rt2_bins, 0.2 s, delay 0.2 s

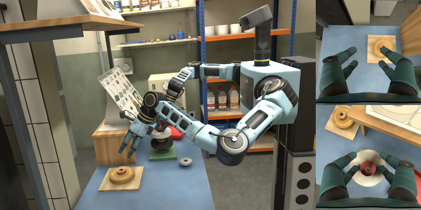R 532 -46 162, 48 20 -85, 39 -92 0, 51, tips 19 -33 131, 19 34 131, -19 34 131, -19 -33 131. L 631 237 194, 57 0 -82, 0 -100 0, 51, tips 19 34 131, 19 -34 131, -19 -34 131, -19 34 131. Base. Camera 426 1066 611, 8 -95 -29, -99 -6 -9

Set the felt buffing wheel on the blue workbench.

0 128 128 128 128 128 128 161 128 131 128 128 125 128 128 124 128 128 132 128 128 128 128 128 128 128 138 128 128 128 128 128 128 128 128 128 128 128 128 128 128 128
